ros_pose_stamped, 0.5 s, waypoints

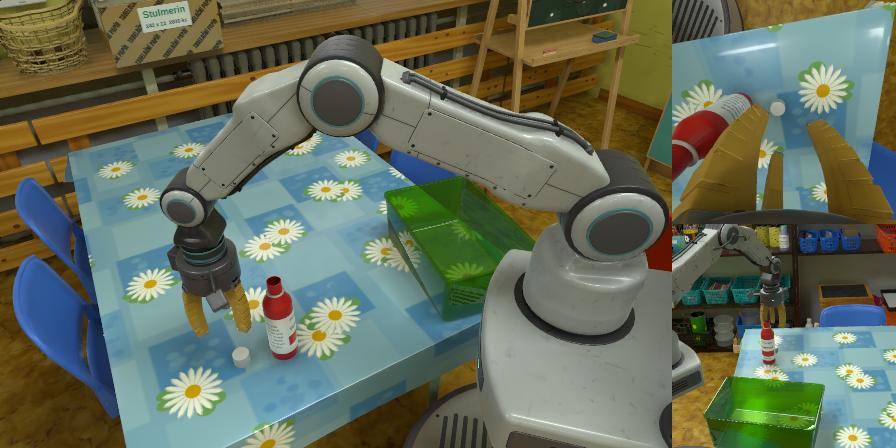R 576 79 114, 0 0 -100, 62 79 0, 54. Camera 212 549 721, 26 -76 -60, -96 -29 -4
pose: {position: {x: 0.5756, y: 0.0788, z: 0.1137}, orientation: {x: -0.326, y: -0.945, z: 0.001, w: 0.001}}
gripper: {position: 0.0542}

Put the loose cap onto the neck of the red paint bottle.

pose: {position: {x: 0.5660, y: 0.0719, z: 0.0203}, orientation: {x: -0.327, y: -0.945, z: 0.000, w: -0.001}}
gripper: {position: 0.0530}
